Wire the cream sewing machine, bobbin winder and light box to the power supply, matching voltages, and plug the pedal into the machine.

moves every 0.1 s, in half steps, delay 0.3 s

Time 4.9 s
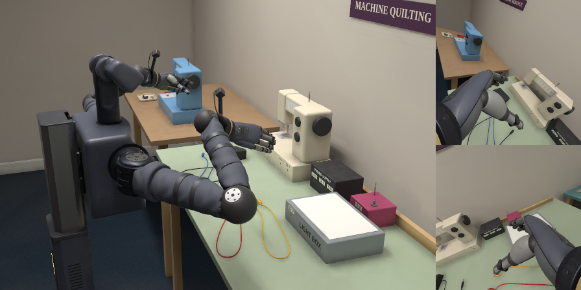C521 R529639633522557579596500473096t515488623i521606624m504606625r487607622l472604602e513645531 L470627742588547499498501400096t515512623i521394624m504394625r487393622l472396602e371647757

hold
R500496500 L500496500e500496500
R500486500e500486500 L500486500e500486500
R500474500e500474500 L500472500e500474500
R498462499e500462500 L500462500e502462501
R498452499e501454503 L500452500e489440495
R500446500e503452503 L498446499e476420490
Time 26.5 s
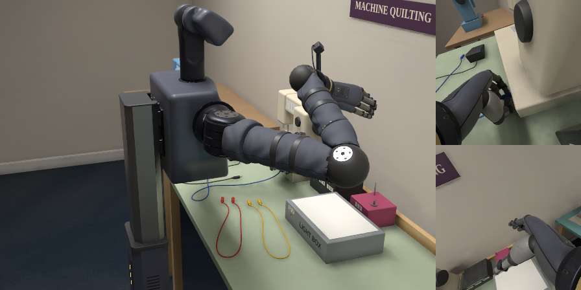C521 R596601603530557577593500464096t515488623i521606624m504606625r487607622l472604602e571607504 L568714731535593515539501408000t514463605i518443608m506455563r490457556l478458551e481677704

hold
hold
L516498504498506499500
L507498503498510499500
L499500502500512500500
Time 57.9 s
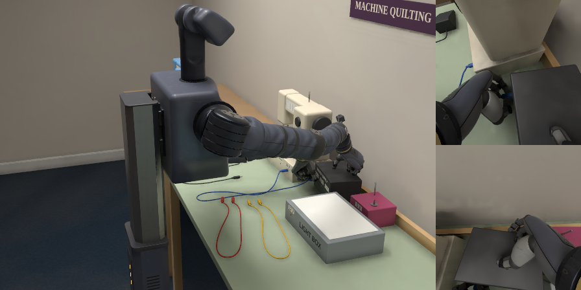C521 R621695696482586548597524493047t515504624i516587625m506544574r490540566l479539560e568634603 L594714708549586486534466412000t512463605i519443608m507455562r490456556l478458551e500677694

L497500501t500503500i498498499
R504496502 L496502500t500504501i499497499
R510486502 Lt501506501i499493500m500501502r500501501l501500501
R511472500498498499500 Lt503507501i498493500m500502506r500500503l501501503
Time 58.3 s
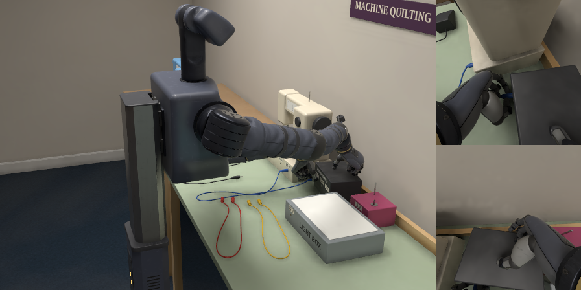C521 R621695695482586549597524493048t515504624i515589625m506544574r490540566l479539560e568634603 L594714708549586486534466412002t512465605i520442608m507455562r490456556l477458551e499678694

R505460498498496499500 Lt504504500m500502507r500501505l502502506
R503454488496484498500 L498492499i499499500m500501507r500502507l501501503
R501454477491466496500e535476463 L496478498t502500500m500500506l501502503
R501462461486452492500e541474450 L493468495i499500500r500501502l501501503
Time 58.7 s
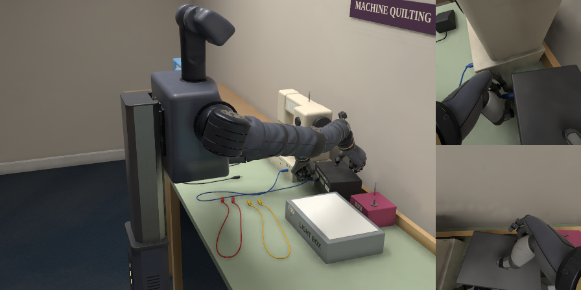C521 R623691696482586548597524494048t515504624i515589625m506544574r490540566l479539560e568632604 L594714708549586486533466412011t514472606i518435608m507456566r490457558l478459553e499678694

R500470450485444489500e539484438 L491466490503500499500m500500503r500500502
R498480438487440490500e538492431 L490470483509502499500t500504500i499495500l500500502
R499488432488440488500 L489476469514502502500r500500502l500500502
R498492428488440486500 L489482459519502502500t500507501i499493500r500501501
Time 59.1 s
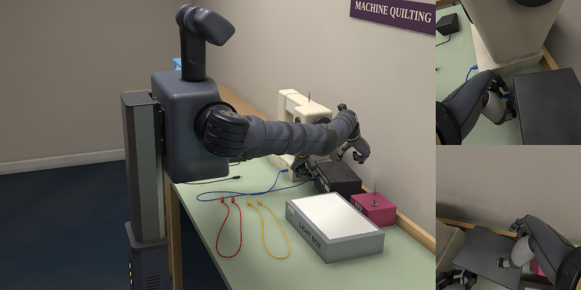C521 R623682689475590535596520519048t515504624i515589625m506544574r490540566l479539560e575627596 L592709707549586486533466412012t517472606i517434608m507457573r490459563l479461557e499678694

R497496425489440485500 L489486454520504500500t500505500r500501501
R498502423490440483500 L492488457520504500500t499507501i499493500
R495506424492440483500 L496490459519502502500t499506501i499494500
R495508424494440482500 L502492460519500502500t499506503i499493503e519500486
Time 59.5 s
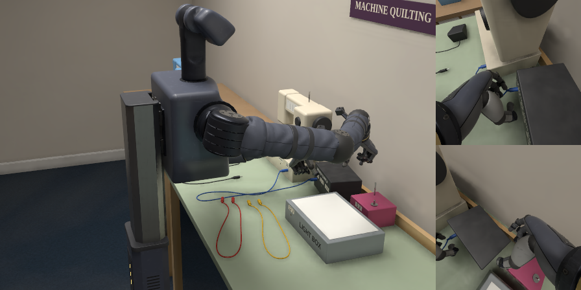C521 R622679673473595514580515558048t515504624i515589625m506544574r490540566l479539560e583626581 L590704701549587495532477408021t517478607i517428608m506457574r490459565l479461560e498678693

R496512422497440481500 L509496463519500502500t499508509i499494508
R496516422499440482500e504506430 L512498466516500503500t499505506i499495508
R495520424499440482500 L511496468514500502500t500507510i500492513
R496524427502440481500 L508498477511500500500t501506510
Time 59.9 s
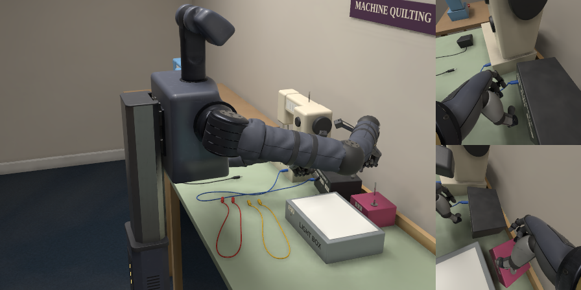C521 R621681656484599498549509587048t515504624i515589625m506544574r490540566l479539560e586628564 L589702692548587507531491405032t516485609i515420610m506457574r490460566l479461560e500679690

R495530430506440481500 L504500491t502505508
R495534439507442483500 Lt500501504
R496536453506450485500 Lt499500501
R498534469507460490500 Lt499501500
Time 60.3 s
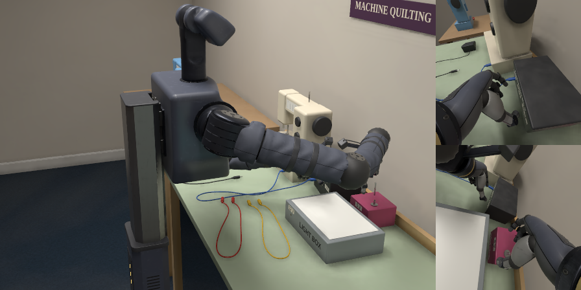C521 R621686640500600495507505600048t515504624i515589625m506544574r490540566l479539560e586631549 L592702687548587516531500405046t516495622i515410624m506457574r490460566l479461560e505679685

R499528482505472493500
R499516491502484494500
R499506497
hold
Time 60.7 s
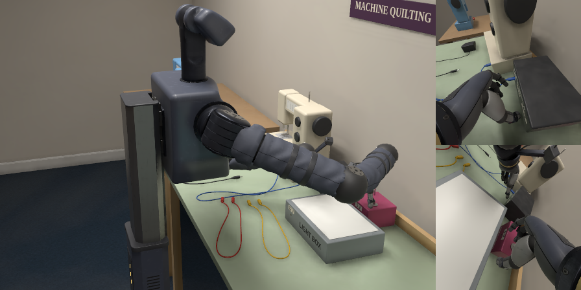C521 R621694630511599503472500596048t515504624i515589625m506544574r490540566l479539560e582637541 L592702687548587516531500405047t515496624i515411624m506457574r490460566l479461560e505679685

hold
L507500503
L517500505
L521498507
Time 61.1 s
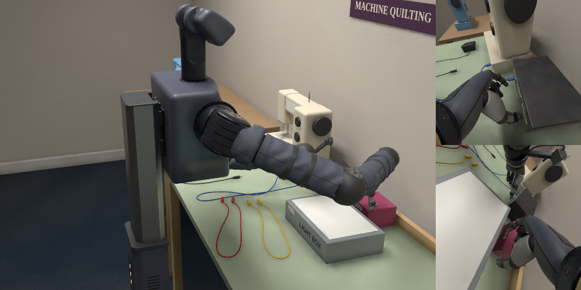C521 R621695630512599504469500595048t515504624i515589625m506544574r490540566l479539560e582638541 L592702687548587516531500405047t515496624i515411624m506457574r490460566l479461560e505679685

L523500508
L523500508
L527502509t505500501
R504504502 L530506511t509500501
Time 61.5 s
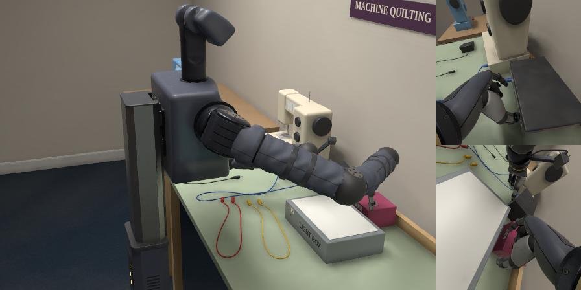C521 R620694630512599504469500595048t515504624i515589625m506544574r490540566l479539560e582638541 L595701688548587515531500405048t511496623i515411624m506457574r490460566l479461560e507677685

L535508510t513500502
L535508510t518500502
L535508510t524500503
Lt528499502i502499501
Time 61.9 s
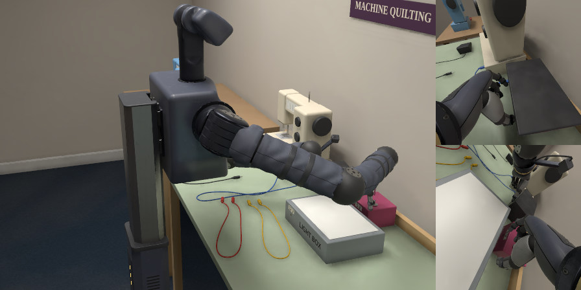C521 R620694630512599504469500595048t515504624i515589625m506544574r490540566l479539560e582638541 L598701689547587514529500404048t500496622i515411624m506457574r490460566l479461560e509676685

Lt531497502i504498501
L526508511t532496501
Lt531495501i505498501
Lt531493500i505497501
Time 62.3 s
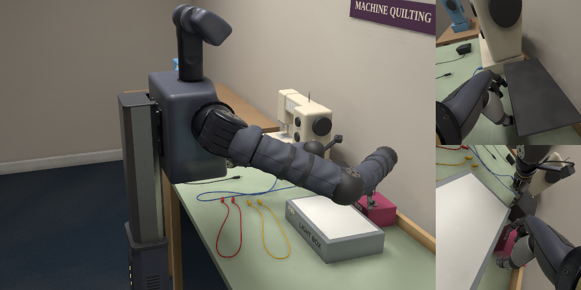C521 R619694630512599504469500595048t515504624i515589625m506544574r490540566l479539560e582638541 L600701689546587515530501405050t502499622i512412624m506457574r490460566l479461560e512675684

Lt530491499i505497501
Lt528490499i505496501
Lt526489498
Lt523488498
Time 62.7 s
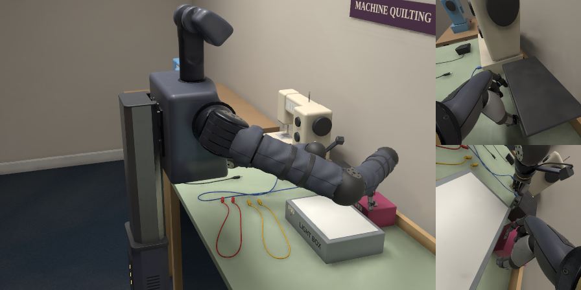C521 R620694629512599504469500595048t515504624i515589625m506544574r490540566l479539560e582638541 L601702689546587515529501404052t511501624i514412625m506457574r490460566l479461560e512675683

R504502506 L513498521t520487498i504495500
R504504506 Lt519487499
L516496518t517487499i504495500
Lt516486499
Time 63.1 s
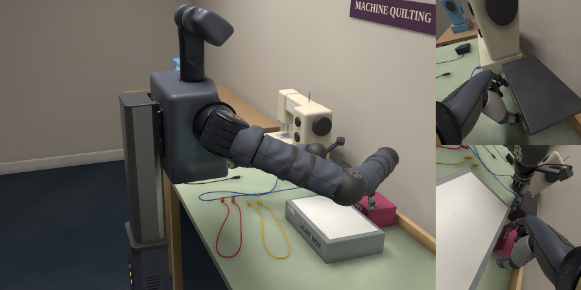C521 R620694629512599504469500595048t515504624i515589625m506544574r490540566l479539560e582638541 L601702688546587515529501404051t517500624i515412625m506457574r490460566l479461560e513675683

Lt515486499i504495499
Lt514486499
Lt514486499
Lt513486499
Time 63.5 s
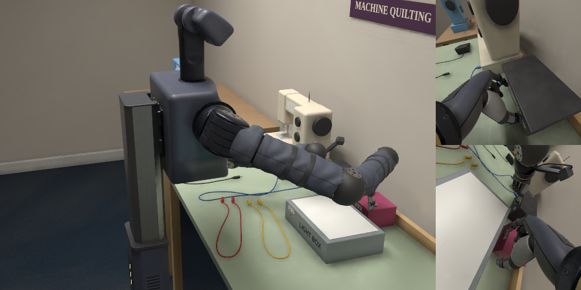C521 R620694630512599504469500595048t515504624i515589625m506544574r490540566l479539560e582638541 L601702689546587515529501404050t517499624i515410625m506457574r490460566l479461560e512675683

hold
Lt512487500i504500501
hold
Lt511489500i504502501
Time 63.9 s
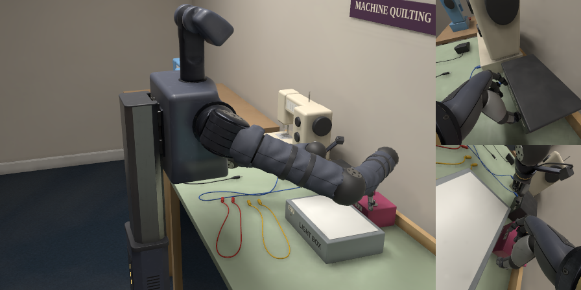C521 R620694630512599504469500595048t515504624i515589625m506544574r490540566l479539560e582638542 L601702689547587514530499404049t516496624i515407624m506457574r490460566l479461560e512675683

Lt511489500i505503501
Lt510489500
L515498511t510490500i505504501
Li505505500
Lt509490500i505506500
Li505507501
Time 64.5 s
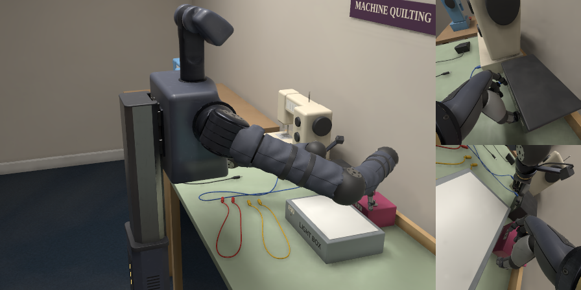C521 R620694630512599504469500595048t515504624i515589625m506544574r490540566l479539560e582638542 L601702690547587514530499405048t515495624i514406624m506457574r490460566l479461560e512675683

L514498508t508491500i504508501
R504514500 L503498503i505508502
R504528502 L492498499t508491501i505509502e490502509
R502536501 L479496493t506493501i504508501
R500536500 L471492492t503496500i502506500
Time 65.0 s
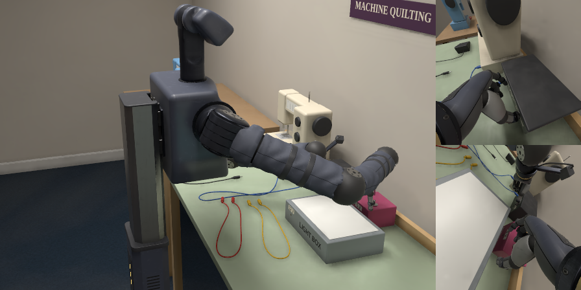C521 R620694630512599504469500595048t515504624i515589625m506544574r490540566l479539560e582638542 L601702690547587514531499405049t514495624i515407624m506457574r490460566l479461560e512675683

R494530498 L469476491t497504500i497498499
R492522499 L473454491t495508500i496495500
R486514496 L479442493501506498500t495508500i496495500
R479506493 L483436495502514496500e495494526
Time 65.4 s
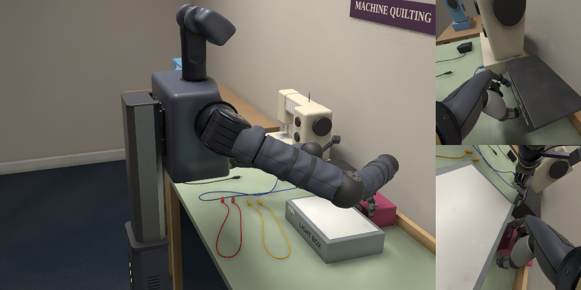C521 R621701630512599503469500595048t515504624i515589625m506544574r490540566l479539560e581641543 L598701689548587515531500405036t521487625i519416625m506457574r490460566l479461560e509677685

R467502490e497496472 L480434496501530492500t498503499e478494547
R452504486t503500500e495496465 L476436496501546487500e454496561
R436504482t506499501i504499501 L468444497501550487500t500501500e442494564
R422504478t509498501 L466450494501546487500e442492560
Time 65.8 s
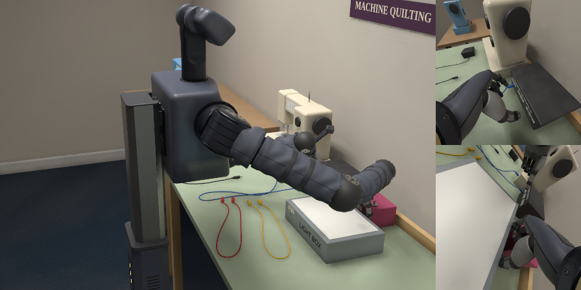C521 R619704629512599504470500595048t512504624i513590625m506544574r490540566l479539560e580642541 L593689687550586513526500403046t516495624i515411625m506457574r490460566l479461560e507676688

R420504474t511498501i505498501 L469460491500536489500
R421504475t513499500i506498500 L479470493499524491500
R426504479t514499500i507498500 L488484497500512496500
R428504480t514499500
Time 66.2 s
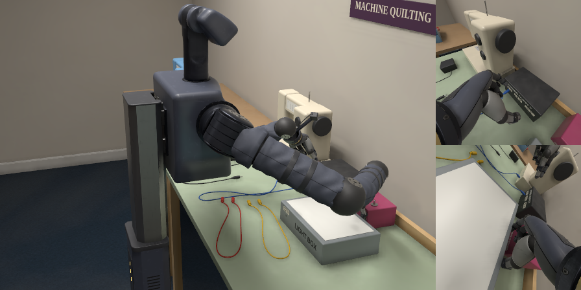C521 R612704627513599504471500596048t507504624i512591625m506544574r490540566l479539560e579641534 L589678687558581495492500400048t515496624i515411625m506457574r490460566l479461560e497675701

R430504481t515499501i507499501
R434504483t516499500i507499501
R447504486t517500500i508499501
Rt518500500
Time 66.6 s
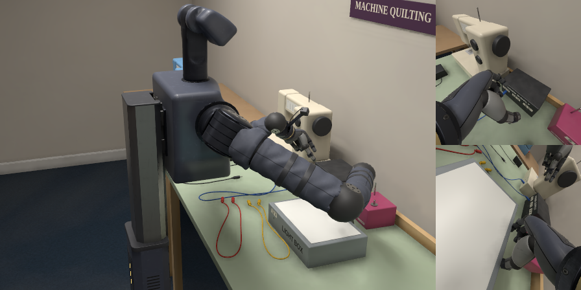C521 R602704624513599504471499596048t509504623i512590624m506544574r490540566l479539560e576642527 L587674686560579488480500402048t515496624i515411625m506457574r490460566l479461560e492674705

hold
Rt517500500i507499501 L494496498
Ri506500501
Rt515501500i505500501
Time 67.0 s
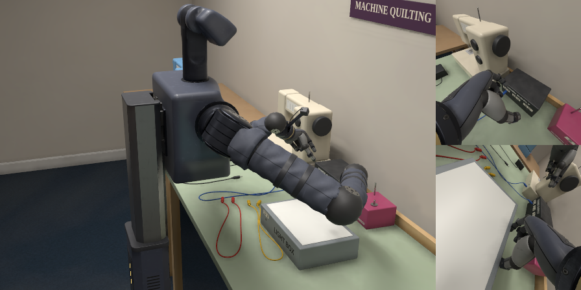C521 R597704622513599505470499595048t512503623i515589624m506544574r490540566l479539560e575642524 L587674686560579488480500402048t515496624i515411625m506457574r490460566l479461560e492674705

Ri504500501 L494496499
Rt512502500 L492494499
R481506494i503500500 L490494498
Rt510502500
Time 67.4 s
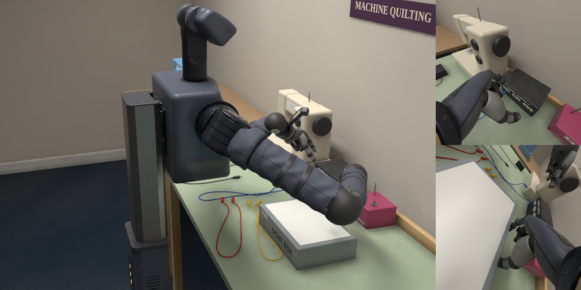C521 R596704622512599505470499595049t517503624i518589625m506544574r490540566l479539560e575642524 L586674685560579488481500402048t515496624i515411625m506457574r490460566l479461560e492674705

Rt508502500i502500500
Rt507502500
Rt506502500i501500500
Rt504502500i501500500
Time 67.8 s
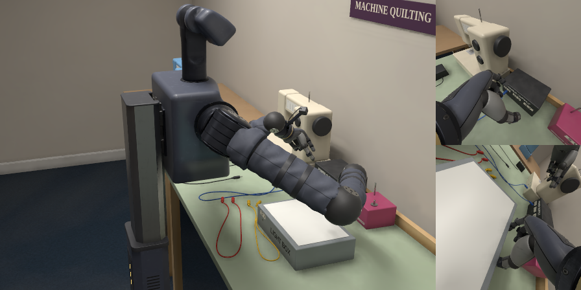C521 R595704622512599505469499595049t518503624i519590625m506544574r490540566l479539560e575642523 L585673685560579488481500402048t515496624i515411625m506457574r490460566l479461560e492674705

Rt503502500i499500500
Rt502502500
Rt501502500i499500500
Rt500502500i498500499
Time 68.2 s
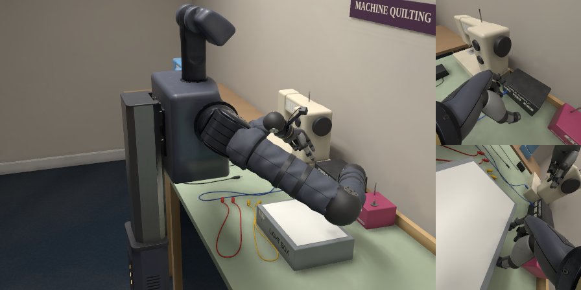C521 R594704622512599505469499595049t519503624i519590625m506544574r490540566l479539560e575642523 L585673685560579488481500402048t515496624i515411625m506457574r490460566l479461560e492674705

hold
Rt499502501i498500500
R500502500
R511500505t499501500i499499500
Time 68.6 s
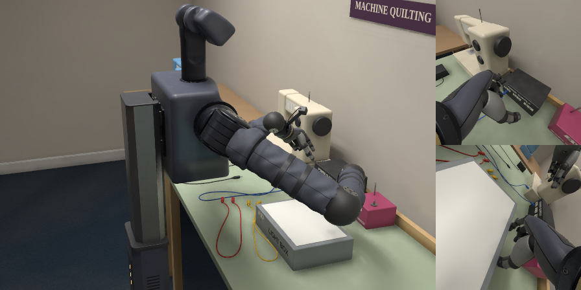C521 R594704621512599504469500595048t517504624i517590625m506544574r490540566l479539560e574642523 L585673685560579488481500402048t515496624i515411625m506457574r490460566l479461560e492674705

R525496508t499500500
R525474508t498499500
R517450505t499498500
R508436501499504502500i501501500e511468494
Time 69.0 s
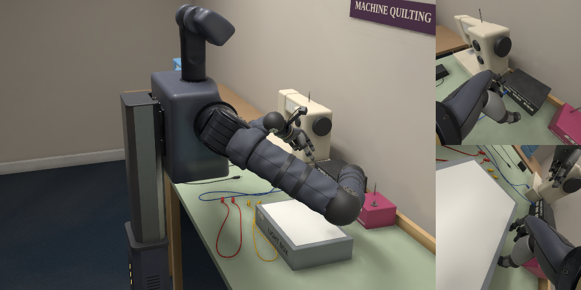C521 R595705622512599503469500595046t516506624i515589625m506544574r490540566l479539560e575642525 L585673685560579488481500402048t515496624i515411625m506457574r490460566l479461560e492674705

R503434497500510504500e511466489
R499436482498524510500
R495440465497542518500
R491450450497552523500
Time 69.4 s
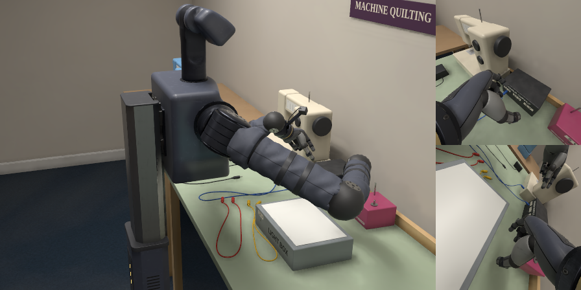C521 R598696623511599503470500596047t515504624i515589624m506544574r490540566l479539560e577638525 L585673685560579488481500402048t515496624i515411625m506457574r490460566l479461560e492674705

R486460440501556524500
R485472433503558523500
R484480430505560524500
R486488431507560525500
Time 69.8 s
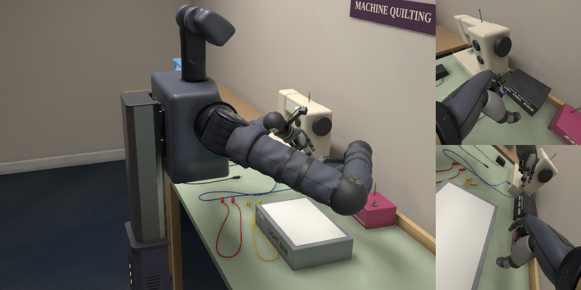C521 R597683616500600500498500600048t515504624i515590624m506544574r490540566l479539560e575632516 L585673685560579488481500402048t515496624i515411625m506457574r490460566l479461560e492674705

R484496430510558524500
R484506430513558521500
R485514433514558519500
R487524444514552517500
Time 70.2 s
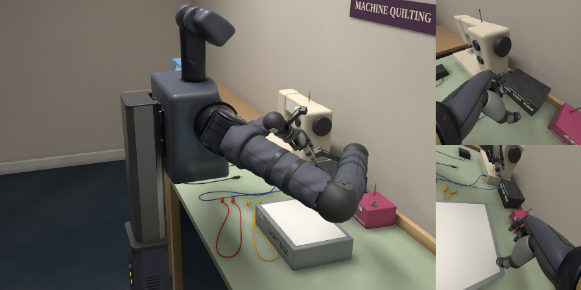C521 R593678601484598508541499591048t515504624i515590624m506544574r490540566l479539560e565627500 L585673685560579488481500402048t515496624i515411625m506457574r490460566l479461560e492674705

R489532459513544514500
R493532475511534511500
R497528488508522506500
R500518496504510502500
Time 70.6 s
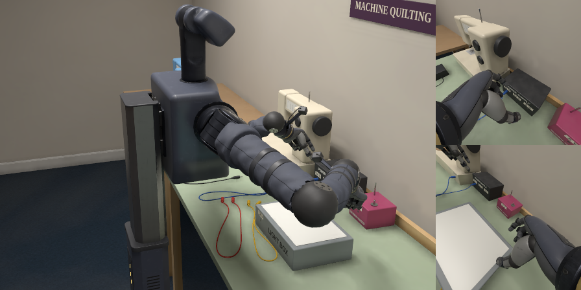C521 R589681588478594527575499566048t515504624i515590624m506544574r490540566l479539560e550621486 L585673685560579488481500402048t515496624i515411625m506457574r490460566l479461560e492674705

hold
R500500500
R500500500500500500500
hold
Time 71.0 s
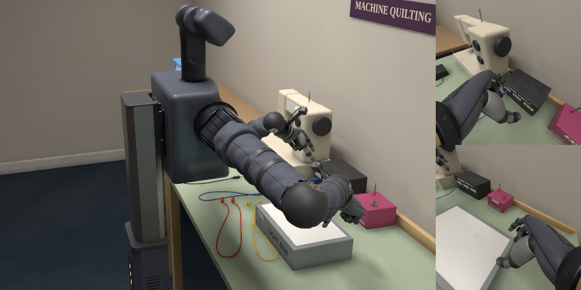C521 R588686584478591536586500551048t515504624i515590624m506544574r490540566l479539560e546620484 L585673685560579488481500402048t515496624i515411625m506457574r490460566l479461560e492674705

B496500501
B489500504
B481500508
B473500512
B466500515
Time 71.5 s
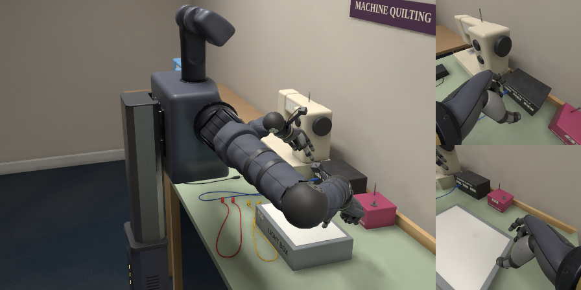C521 R588687584478591536586500552048t515504624i515590624m506544574r490540566l479539560e546620484 L585673685560579488481500402048t515496624i515411625m506457574r490460566l479461560e492674705

B458499518
R498498499 B452499520
B446499521
B441499522
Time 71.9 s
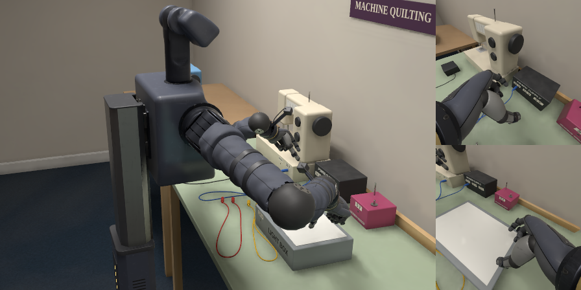C521 R574687584477591535583500555048t515504624i515590624m506544574r490540566l479539560e536620482 L566673685561579491485500401048t515496624i515411625m506457574r490460566l479461560e472674701

L496498498 B437498525
B434498527
B431498527
R499500502 B430498526
